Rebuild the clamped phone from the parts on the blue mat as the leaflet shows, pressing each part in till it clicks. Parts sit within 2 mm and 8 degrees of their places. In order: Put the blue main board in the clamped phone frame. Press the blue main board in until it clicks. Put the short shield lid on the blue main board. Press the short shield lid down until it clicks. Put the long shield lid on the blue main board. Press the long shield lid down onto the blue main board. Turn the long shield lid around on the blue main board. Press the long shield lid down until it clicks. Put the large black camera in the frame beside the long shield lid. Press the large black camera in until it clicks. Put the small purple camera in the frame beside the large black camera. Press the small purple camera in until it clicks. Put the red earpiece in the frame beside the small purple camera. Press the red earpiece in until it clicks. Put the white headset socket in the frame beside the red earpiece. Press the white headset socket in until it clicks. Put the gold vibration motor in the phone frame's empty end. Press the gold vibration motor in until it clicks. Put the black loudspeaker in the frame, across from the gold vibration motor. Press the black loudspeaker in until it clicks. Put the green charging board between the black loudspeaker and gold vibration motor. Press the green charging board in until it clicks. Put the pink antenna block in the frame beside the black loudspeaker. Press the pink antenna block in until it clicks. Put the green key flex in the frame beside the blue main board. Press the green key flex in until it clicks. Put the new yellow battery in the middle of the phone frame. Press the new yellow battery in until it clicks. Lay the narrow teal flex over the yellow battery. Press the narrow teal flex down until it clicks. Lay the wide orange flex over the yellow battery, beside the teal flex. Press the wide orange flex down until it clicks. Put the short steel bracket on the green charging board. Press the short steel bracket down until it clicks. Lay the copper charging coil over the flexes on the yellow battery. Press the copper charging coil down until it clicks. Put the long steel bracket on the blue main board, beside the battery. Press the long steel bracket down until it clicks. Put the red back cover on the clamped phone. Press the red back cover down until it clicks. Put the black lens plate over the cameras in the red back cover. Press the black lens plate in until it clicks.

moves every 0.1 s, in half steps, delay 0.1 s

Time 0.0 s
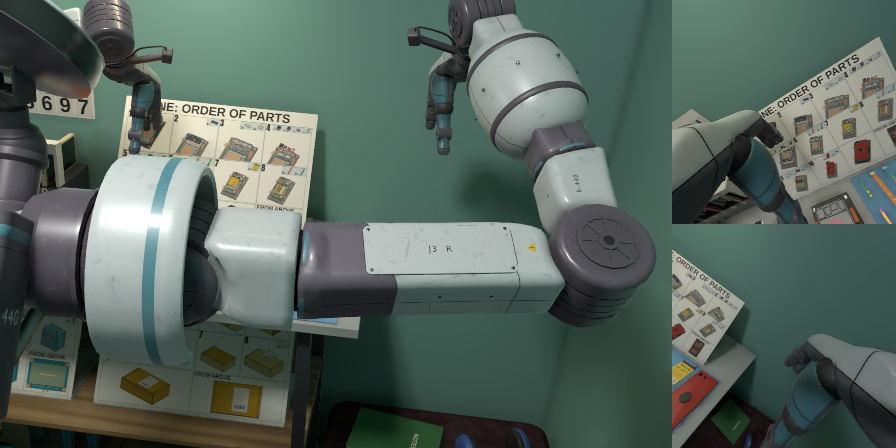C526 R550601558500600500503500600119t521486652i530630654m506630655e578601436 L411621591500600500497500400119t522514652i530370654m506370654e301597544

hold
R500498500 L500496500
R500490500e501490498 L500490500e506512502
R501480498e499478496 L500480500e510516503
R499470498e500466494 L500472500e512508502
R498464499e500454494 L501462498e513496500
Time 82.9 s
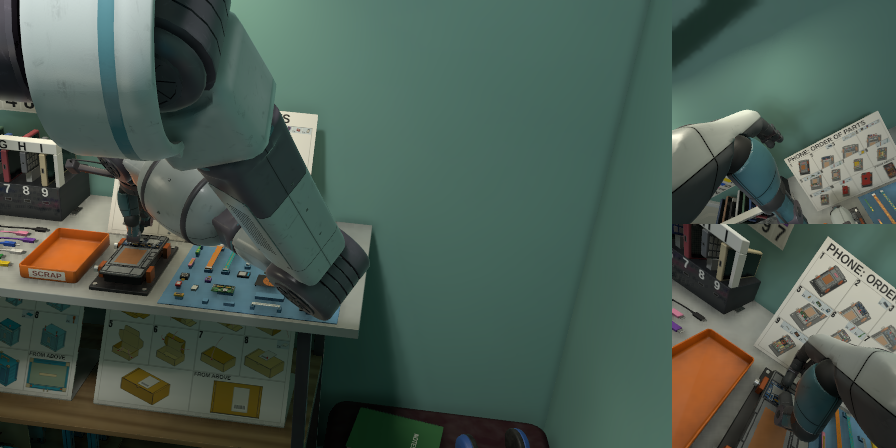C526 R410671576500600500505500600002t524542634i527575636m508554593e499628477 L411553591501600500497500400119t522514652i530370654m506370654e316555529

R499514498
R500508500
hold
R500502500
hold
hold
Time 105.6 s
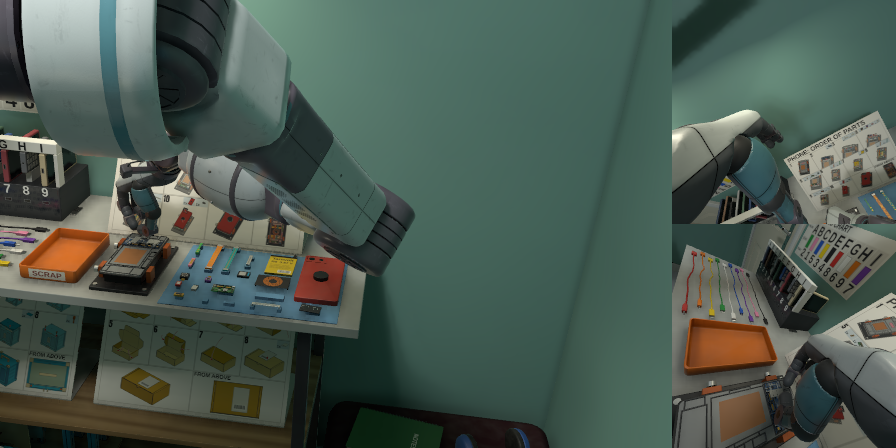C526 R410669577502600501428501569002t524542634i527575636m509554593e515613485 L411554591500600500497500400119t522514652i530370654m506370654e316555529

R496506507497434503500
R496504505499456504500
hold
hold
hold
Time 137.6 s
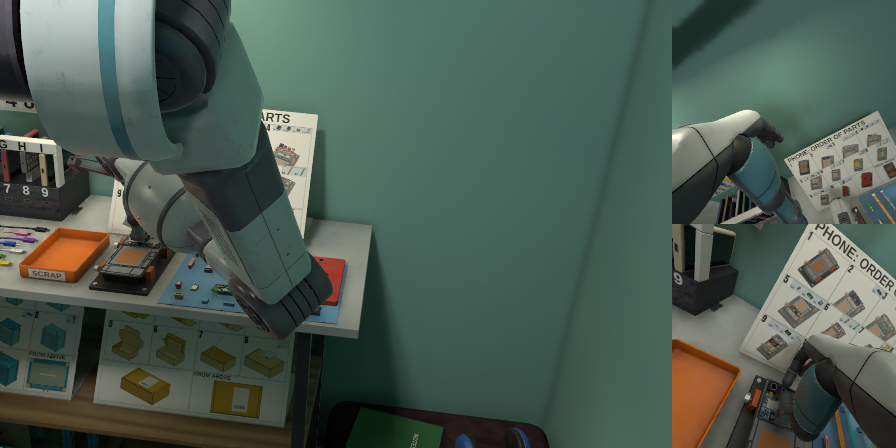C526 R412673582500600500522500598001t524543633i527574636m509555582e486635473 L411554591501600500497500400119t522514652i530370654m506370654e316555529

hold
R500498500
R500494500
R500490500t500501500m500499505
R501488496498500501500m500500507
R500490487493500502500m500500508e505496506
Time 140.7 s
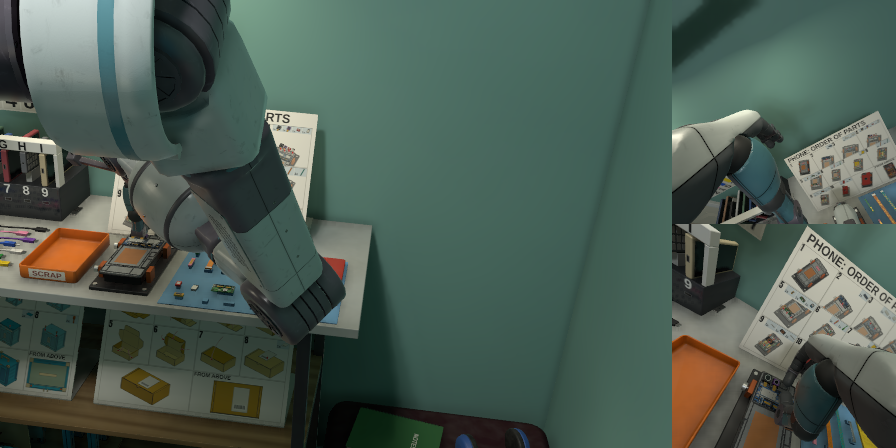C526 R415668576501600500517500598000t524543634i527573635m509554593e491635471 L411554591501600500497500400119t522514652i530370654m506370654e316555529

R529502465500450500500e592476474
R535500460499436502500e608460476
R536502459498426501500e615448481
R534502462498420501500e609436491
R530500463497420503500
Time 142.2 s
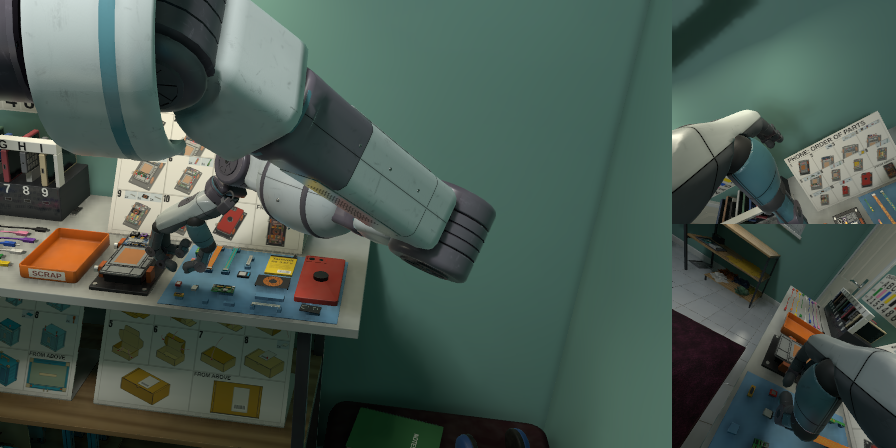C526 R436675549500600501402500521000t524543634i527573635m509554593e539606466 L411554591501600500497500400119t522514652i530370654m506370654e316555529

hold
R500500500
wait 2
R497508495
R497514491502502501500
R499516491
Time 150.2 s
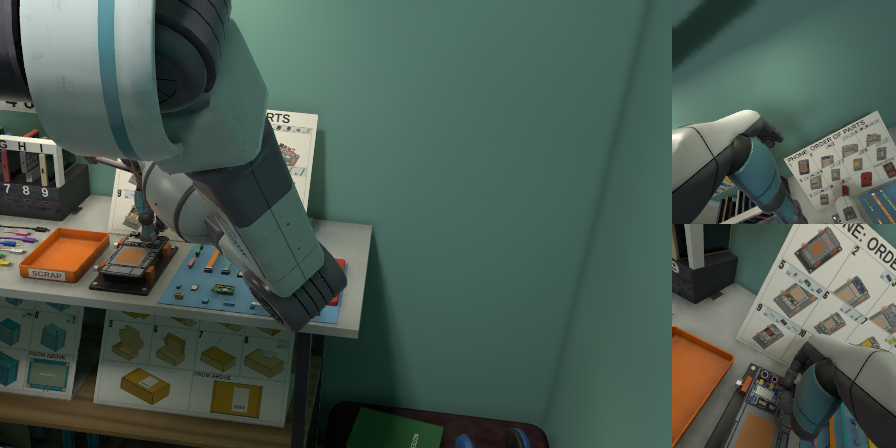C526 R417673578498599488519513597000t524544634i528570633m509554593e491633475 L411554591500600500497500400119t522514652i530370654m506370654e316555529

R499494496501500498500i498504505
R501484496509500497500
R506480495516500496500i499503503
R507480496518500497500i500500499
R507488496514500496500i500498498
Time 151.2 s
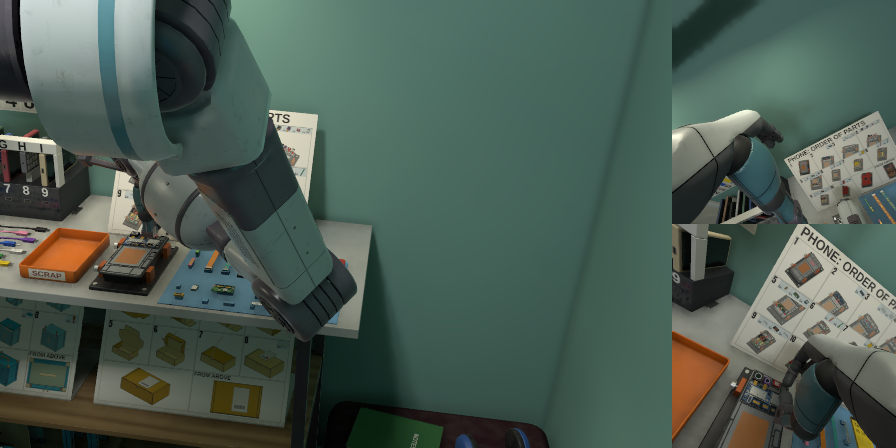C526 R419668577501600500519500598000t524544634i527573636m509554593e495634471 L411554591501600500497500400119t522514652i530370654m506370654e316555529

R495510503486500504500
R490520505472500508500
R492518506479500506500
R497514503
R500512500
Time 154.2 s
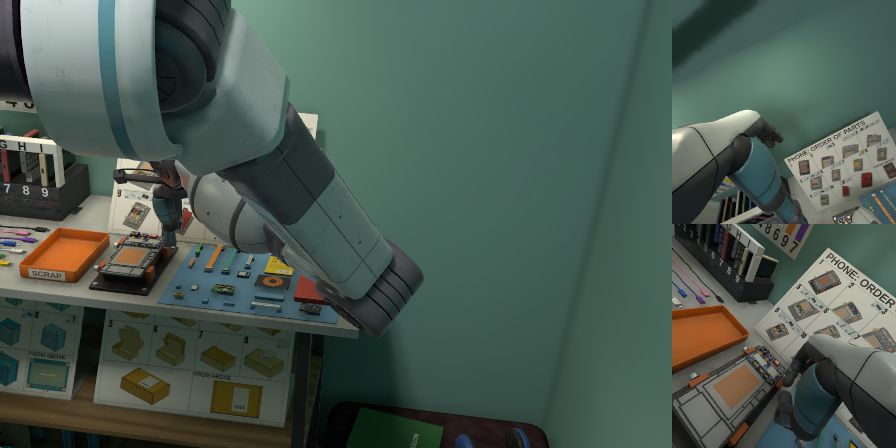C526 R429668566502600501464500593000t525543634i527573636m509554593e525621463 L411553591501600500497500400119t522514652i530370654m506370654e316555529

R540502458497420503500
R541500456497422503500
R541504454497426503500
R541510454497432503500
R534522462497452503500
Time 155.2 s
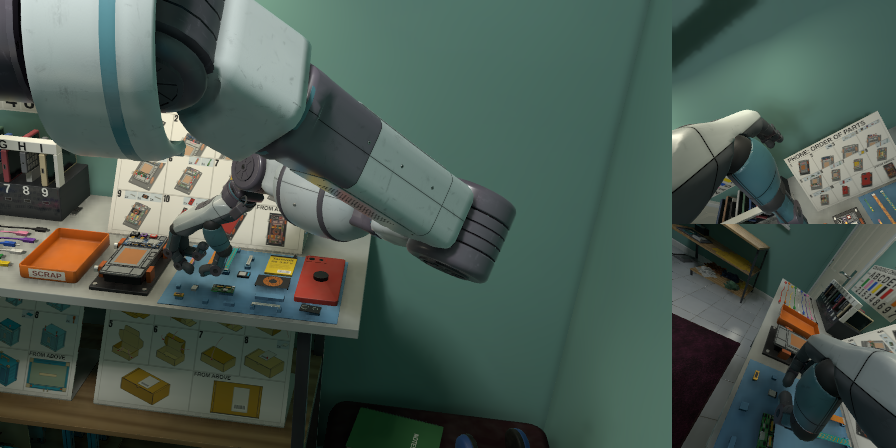C526 R444676549500600500405500530000t525543634i527573636m509554593e544604462 L411554591501600500497500400119t522514652i530370654m506370654e316555529

R500500500
hold
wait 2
R499508496
R497514491
R497516491
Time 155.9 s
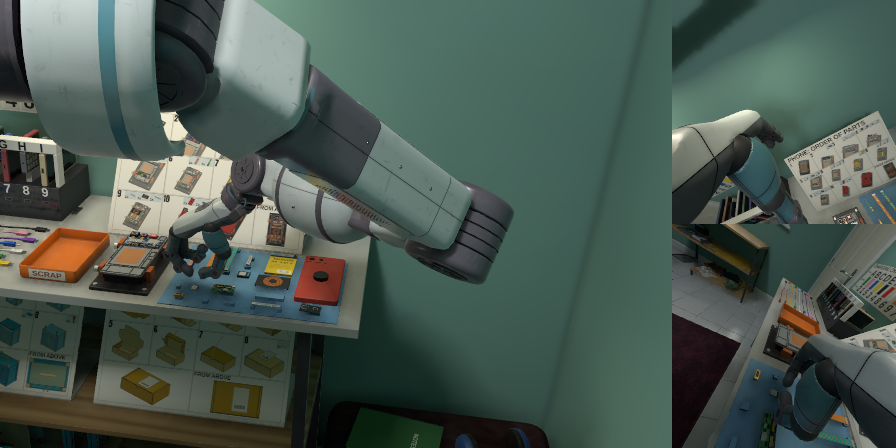C526 R443677548500600500405500530000t525543634i527573636m509554593e544604461 L411554591501600500497500400119t522514652i530370654m506370654e316555529

R499514496
R501514498
R500512500
R500508500
R500504500
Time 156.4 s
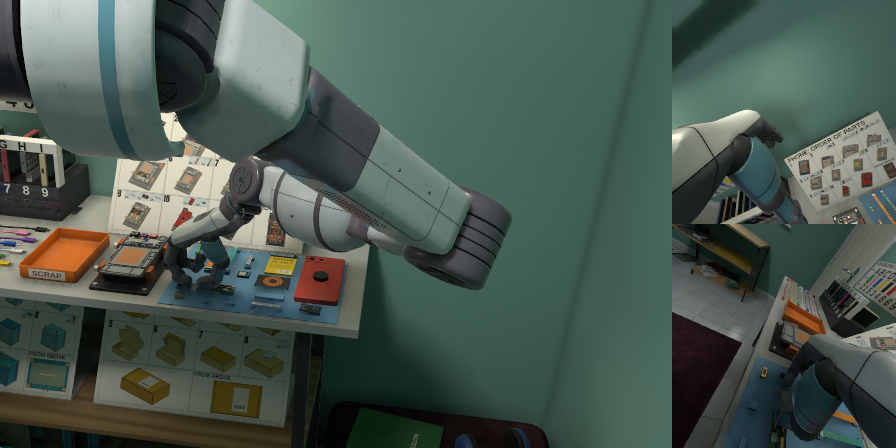C526 R443681547500600500405500530000t525543634i527573636m509554593e543605461 L411554591501600500497500400119t522514652i530370654m506370654e316555529

hold
hold
Rt499499500
Rt499503500i500497500
Rt500505500i501495500
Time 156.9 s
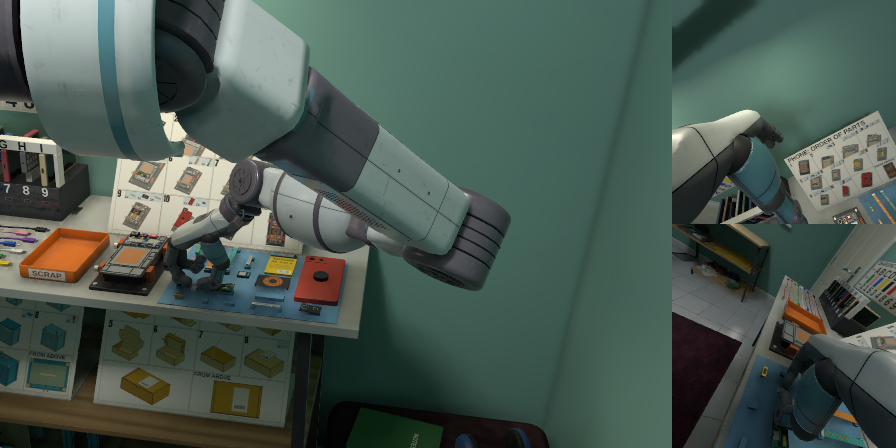C526 R443681547500600500405500530000t524544633i527573636m509554593e543605461 L411554591501600500497500400119t522514652i530370654m506370654e316555529

Rt500505500i501495500
Rt500501500i500498500
Rt500501498i500498498m500500499
Rt501503497i501496497m500500496
Ri501497498
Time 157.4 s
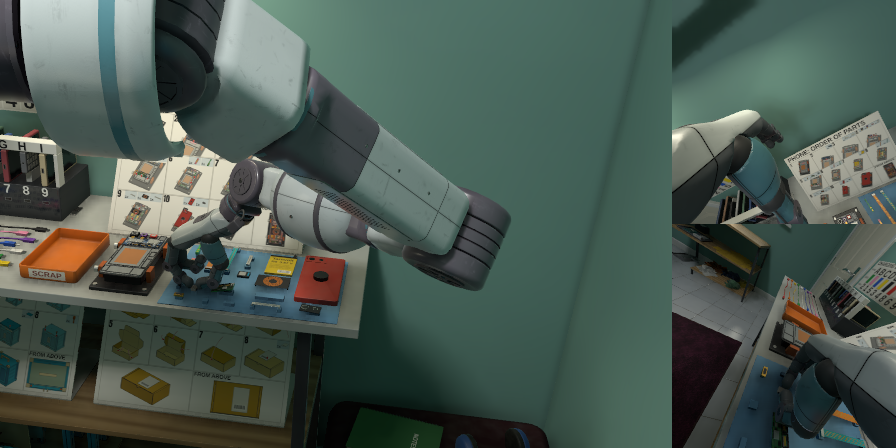C526 R443681547500600500405500530000t524546634i527570636m509554593e543605461 L411554591501600500497500400119t522514652i530370654m506370654e316555529

Rt501504498i501496498m500500496
Rm500500496
R500496500m500500496
R500486500m500500496
R500472500
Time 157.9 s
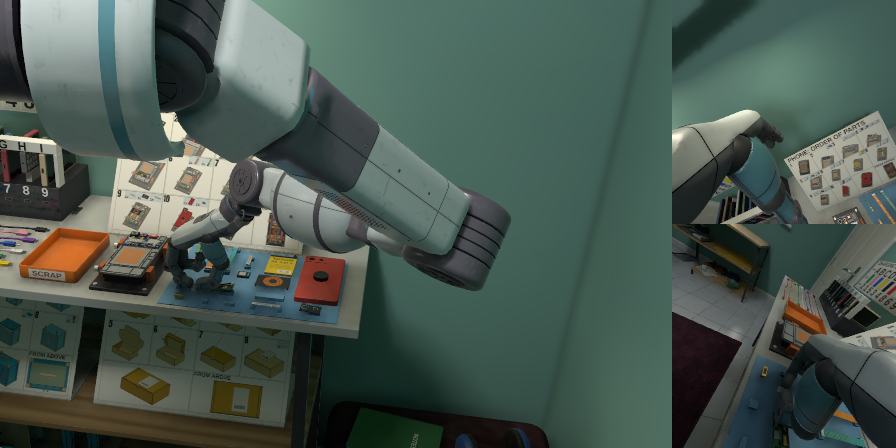C526 R443681547500600500405500530000t524546633i528570635m509554586e543605461 L411554591501600500497500400119t522514652i530370654m506370654e316555529

R499460502m500500497
R492456512
R477460533500498500500m500501497
R465474552500496500500
R456488570500494500500
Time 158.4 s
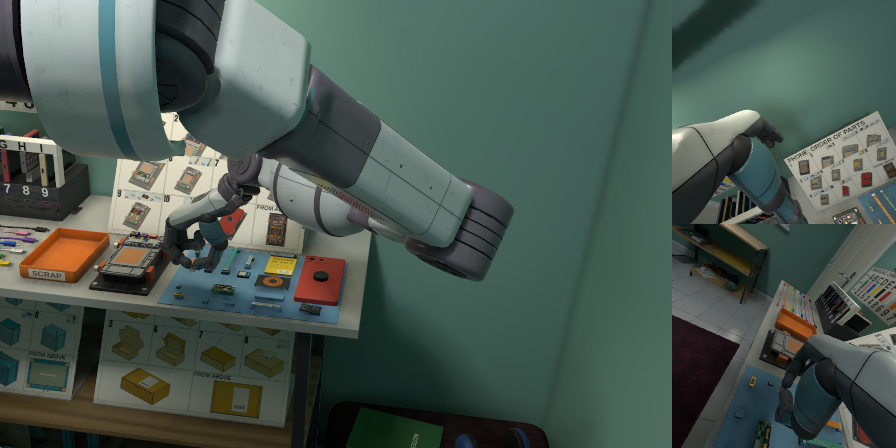C526 R440670552500600501404500529000t524546633i528570635m509555581e540604467 L411553591500600500497500400119t522514652i530370654m506370654e316555529

R449496579500494500500
R448498580500494500500
R452498575500494500500
R457500566502494501500
R465502554502496501500
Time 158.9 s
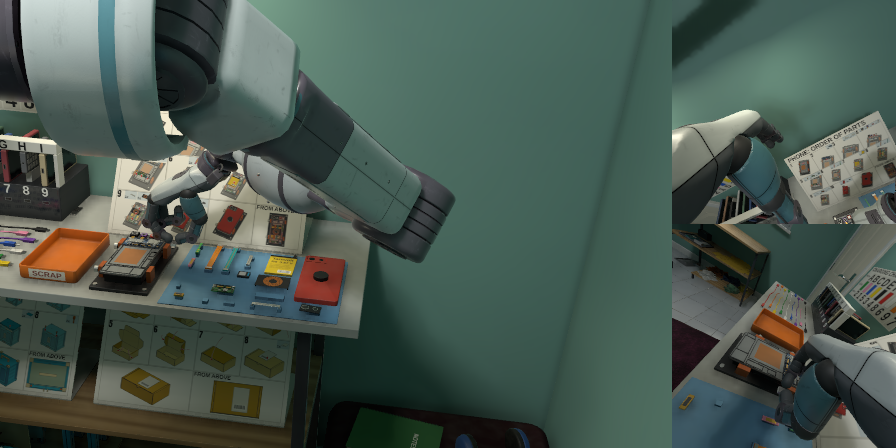C526 R427669572500600500403500523000t524546633i528570635m509555580e522607485 L411554592500600500497500400119t522514652i530370654m506370654e316555529

R472506544502498499500e459496538
R479510533502498499500
R487514521
R493514510500500500500
R497506503
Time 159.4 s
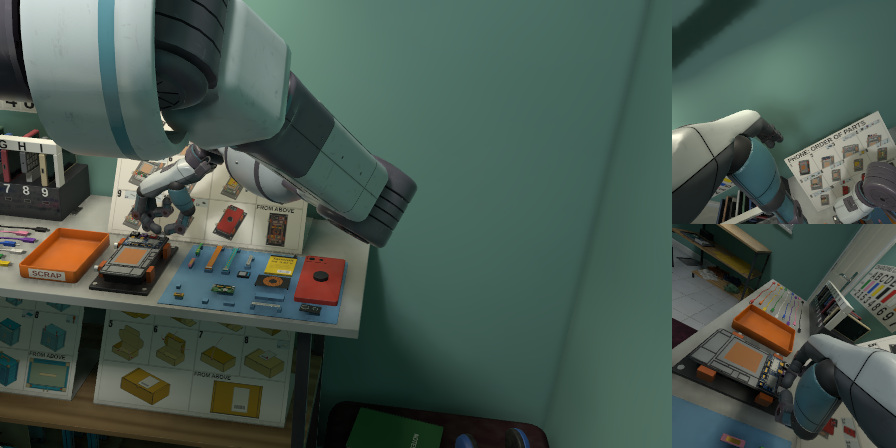C526 R421672582500600500402500521000t524546633i528570635m509555580e515606491 L411554591500600500497500400119t522514652i530370654m506370654e316555529

hold
hold
hold
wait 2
R499502502
R499504502
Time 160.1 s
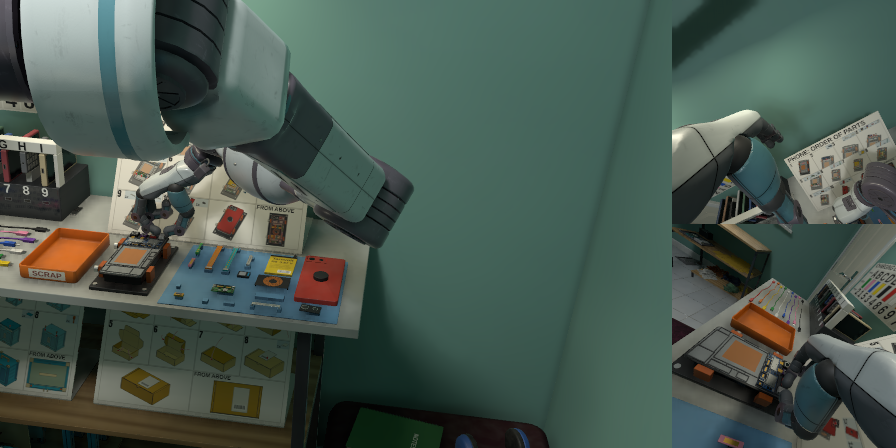C526 R421673582500600501402500521000t524546633i528570635m509555580e514607491 L411554591501600500497500400119t522514652i530370654m506370654e316555529

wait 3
R501502498
hold
hold
Rt500502499i500498499
Rt501500500i500499500
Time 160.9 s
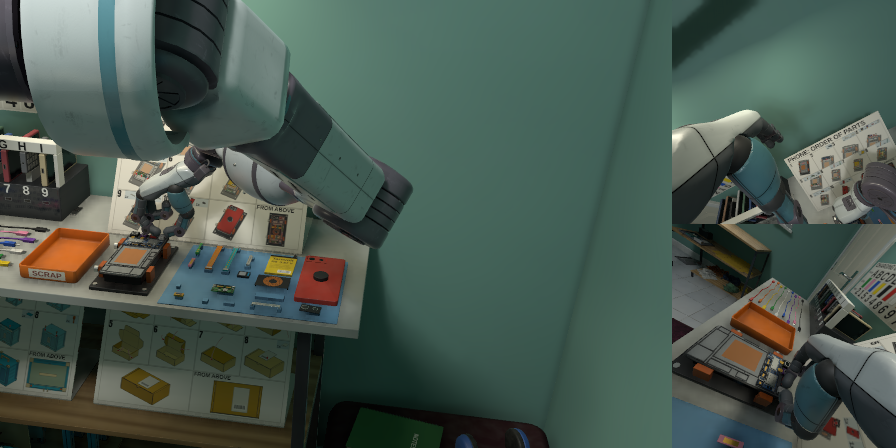C526 R421673582500600501402500521000t524546633i528570635m509555580e514607491 L411554591501600500497500400119t522514652i530370654m506370654e316555529

Rt500499500i500501500
hold
R500500500t500499500i500502500
R500498500
R499494502
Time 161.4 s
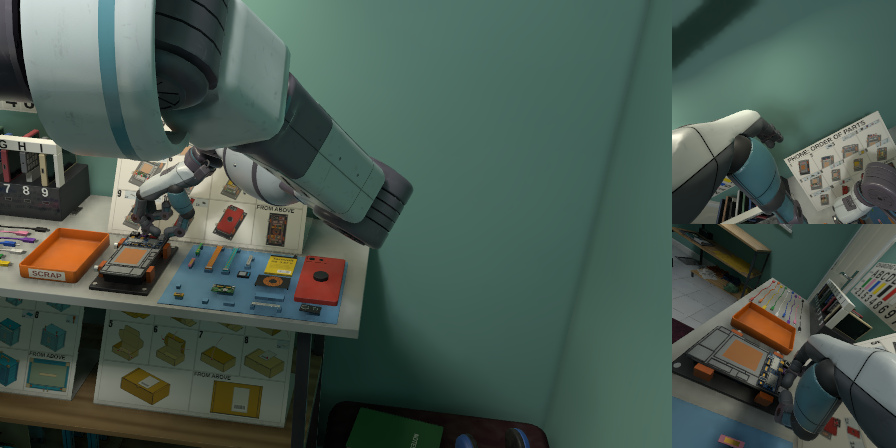C526 R421673582500600500402500521000t524545633i527571635m509555580e514607491 L411554591501600500497500400119t522514652i530370654m506370654e316555529

R501490502m500500501
R508490500m500499506
R521496498m500500507
R524502497m500500508
R515506498m500500507
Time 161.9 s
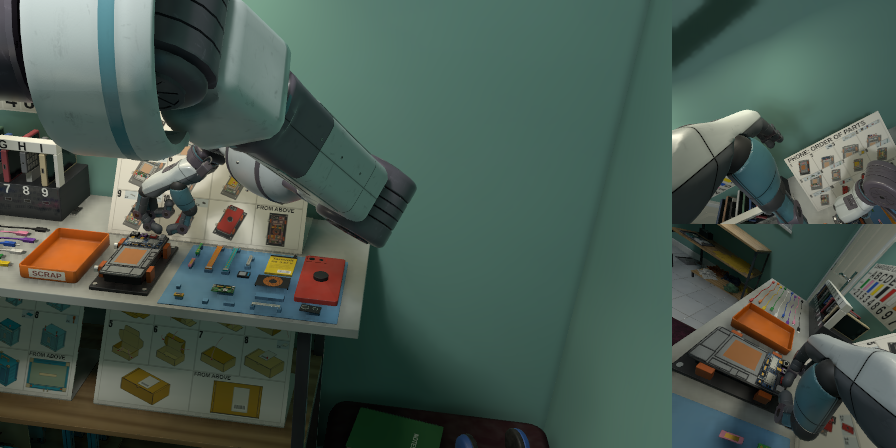C526 R424672582500600501402500521000t524544633i527572635m509555586e516606490 L411554591501600500497500400119t522514652i530370654m506370654e316555529

R504510501
R499514502
R500516500
R501520498i499501501
R502520499i499502502
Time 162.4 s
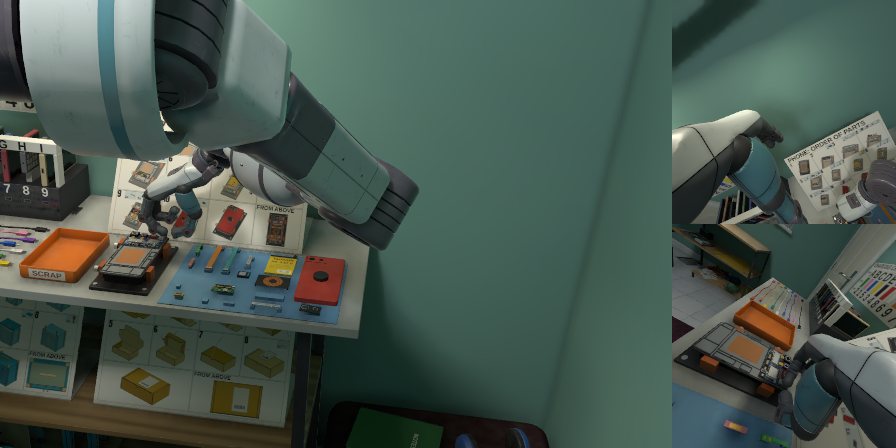C526 R425673582500600501402499521000t524544633i528571634m509554592e516607490 L411553591501600500497500400119t522514652i530370654m506370654e316555529

hold
R504512499i499503504
R504504499i499504505
R502494499
R501484502i499504504
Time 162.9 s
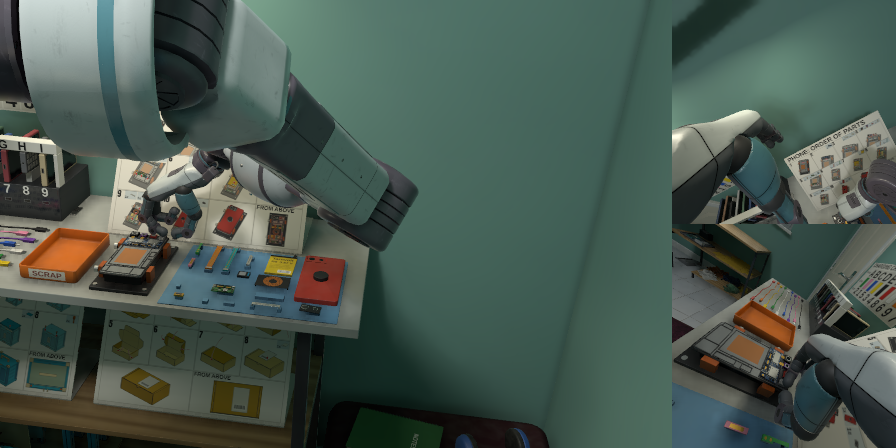C526 R425673582499600500402499521000t524544633i527571634m509554592e516607490 L411554591501600500497500400119t522514652i530370654m506370654e316555529

R500478506
R501478509i500500499
R502488507i500498498
hold
hold
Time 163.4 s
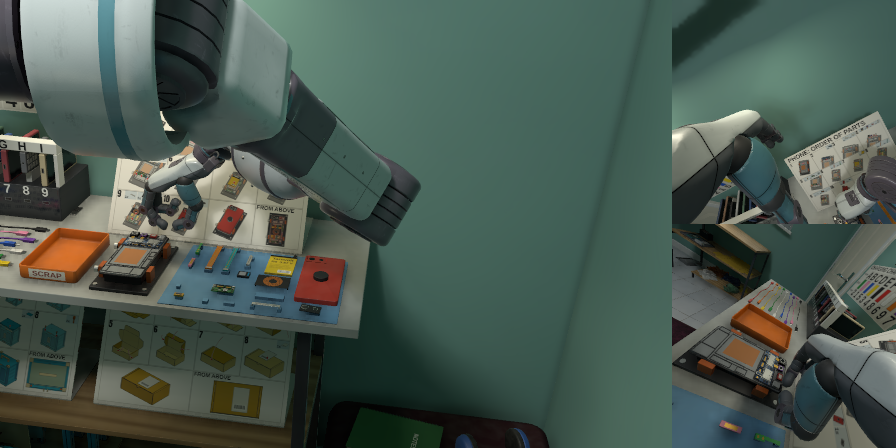C526 R425669583500600501402500521000t524544633i527573636m509554592e516605491 L411554591501600500497500400119t522514652i530370654m506370654e316555529

Ri500499499
Rm500500501
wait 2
R504500487502506501500
R510500474500516500500
R515502458500528500500
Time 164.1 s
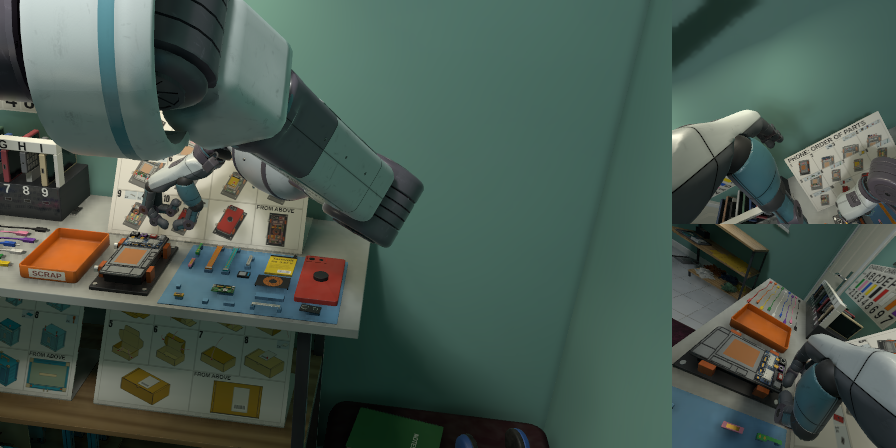C526 R426669581500600501404500527000t524544633i527572635m509554593e519606488 L411554592501600500497500400119t522514652i530370654m506370654e316555529

R518500449500540500500e557504444
R521502439500554500500
R521500437500564500500
R520502435500568500500
R519502437500570500500
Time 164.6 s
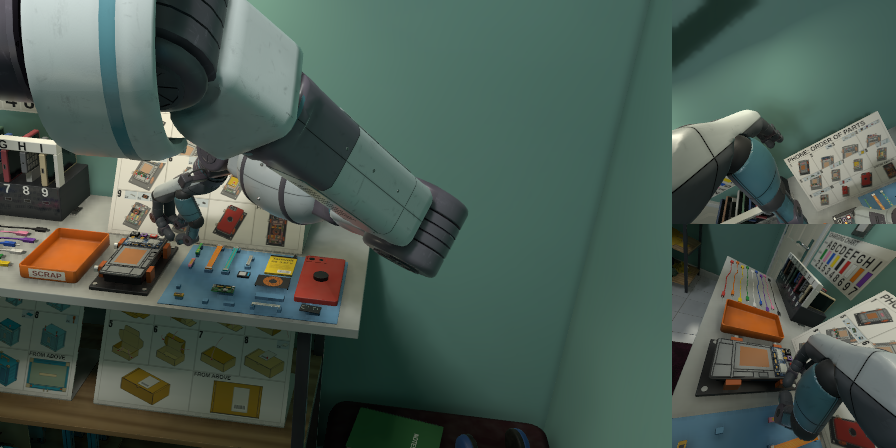C526 R431669565501600500429500571000t524544633i527572635m509554593e533610470 L411554591501600500497500400119t522514652i530370654m506370654e316555529

R520502435500574500500
R522502429500580500500
R523502425501582498500
R521504423501578496500
R520508427501568496500
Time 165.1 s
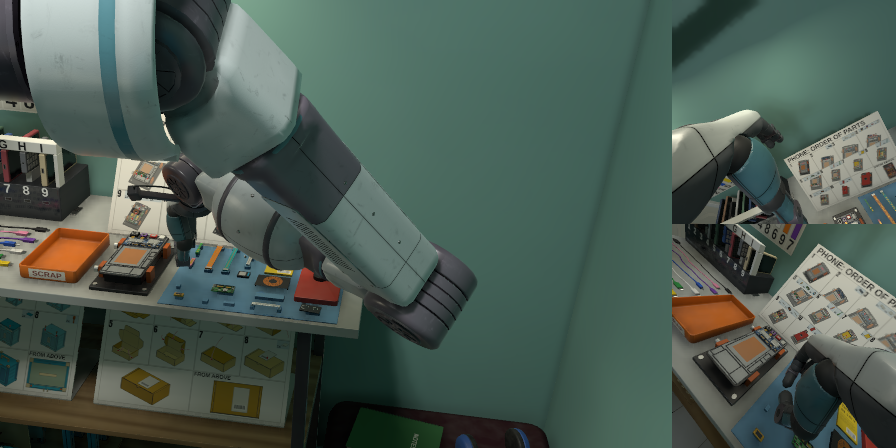C526 R437669546499600500494500600000t524544633i527572635m509554593e530625448 L411554591501600500497500400119t522514652i530370654m506370654e316555529

R517518438499550496500
R513528456499532496500
R508530475499516498500
R503524490499506498500
R501514498
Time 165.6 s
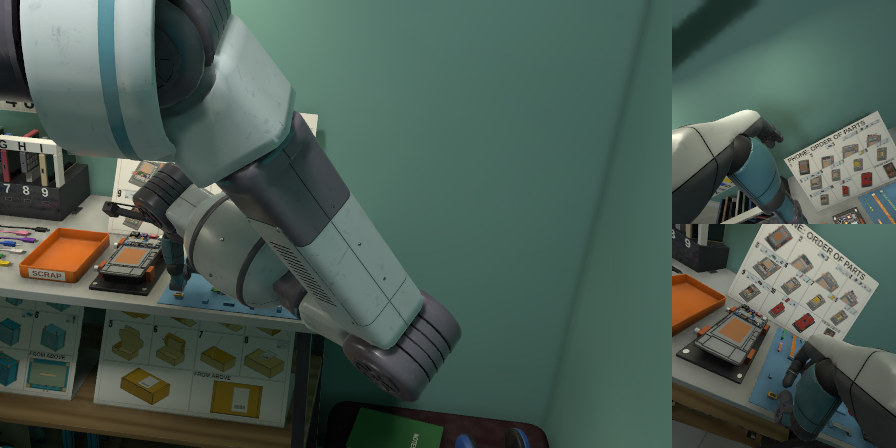C526 R440674536499600500521500598000t524544633i527572635m509554593e526631438 L411554591501600500497500400119t522514652i530370654m506370654e316555529

R500506500499500498500
hold
hold
hold
R494506500
R489512501498500499500
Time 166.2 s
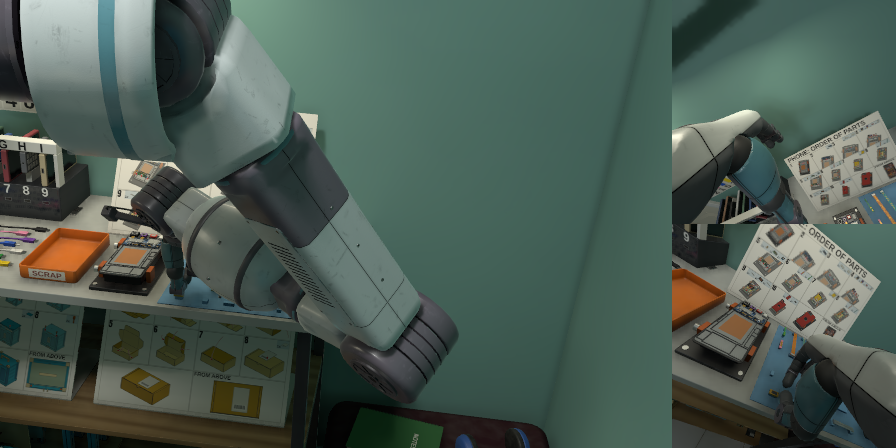C526 R440675536500600500521500598000t524544633i527572635m509554593e525632438 L411554591501600500497500400119t522514652i530370654m506370654e316555529

R491516501
R494516500
R496514499
R500510500
R502506501
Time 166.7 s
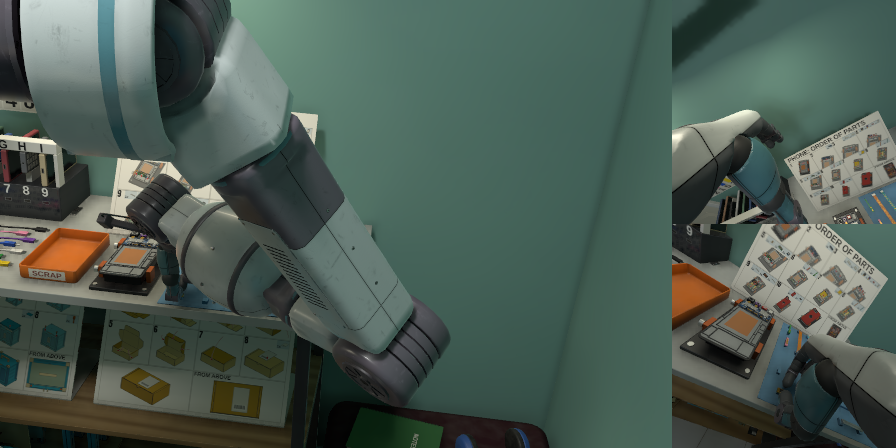C526 R438679536501600499521501598000t524544633i527572635m509554593e523634438 L411554591501600500497500400119t522514652i530370654m506370654e316555529

R500504500
R500502500
hold
hold
Rt500503500i501497500
Rt500505500i501495500
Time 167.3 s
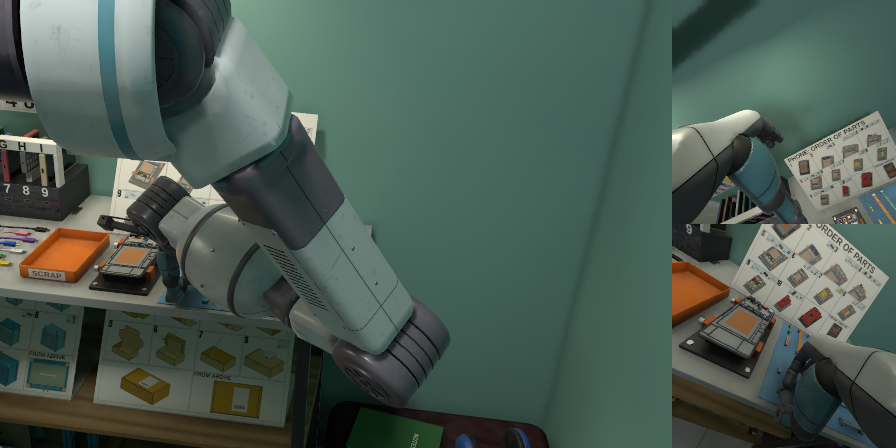C526 R438680536501600499521501598000t524544633i527572635m509554593e523634437 L411554591501600500497500400119t522514652i530370654m506370654e316555529

hold
Rt500504500i500495500
R500502500t500501499i500498499m500500499
Rt501503497i501497497m500499496
Ri501497497
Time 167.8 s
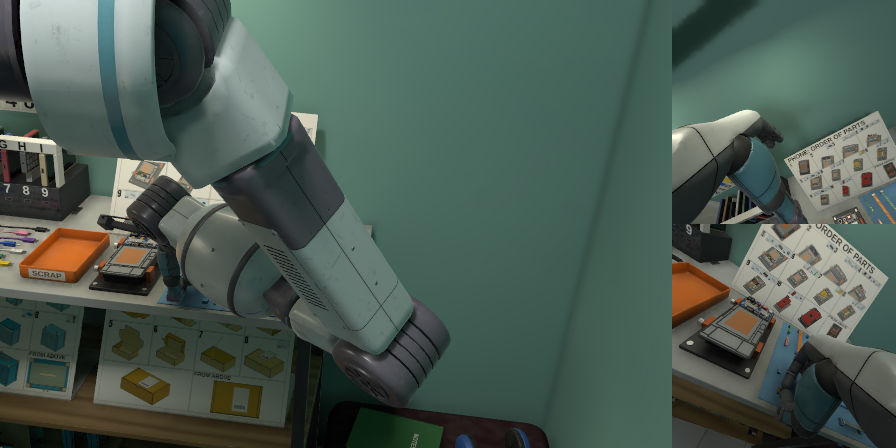C526 R438679536501600499521501598000t524547634i527569636m509554593e523634437 L411554591501600500497500400119t522514652i530370654m506370654e316555529

Rt501505498i501495498m500500496
Rm500500496
R500494500
R500482500m500500496
R495466503500496500500
